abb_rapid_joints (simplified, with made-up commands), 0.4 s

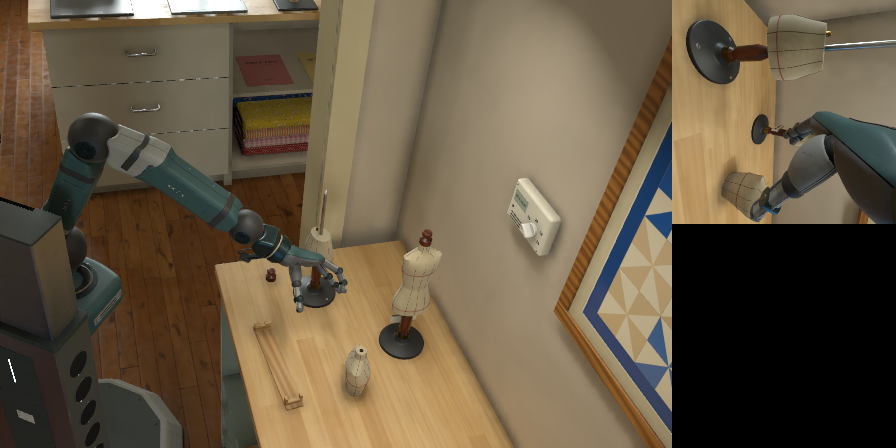R joints 77 13 112 -1 -59, 179 -591 157, -39 -60 -70, 84 -55 0, 96, tips 15 -10 124, 21 103 125, 4 103 125. Torso joints 482. Base. Camera -915 -901 1330, 74 20 -64, 34 -94 10
MoveAbsJ [76.6,13.2,111.9,-1.3,-59.4], v10, fine, tool0;
g_MoveTo 96.0;
Set_thumb [14.9,-9.8,123.8];
Set_index [21.2,103.2,125.1];
Set_middle [4.3,103.1,125.4];
Set_torso [481.9];
Set_base [0.0,0.0,0.0];

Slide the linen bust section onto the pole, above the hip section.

MoveAbsJ [79.8,24.7,105.6,-9.0,-62.6], v200, fine, tool0;
Set_thumb [14.9,-9.2,123.9];
Set_index [21.1,102.6,125.3];
Set_middle [4.4,102.9,125.3];
Set_base [0.2,0.0,0.0];
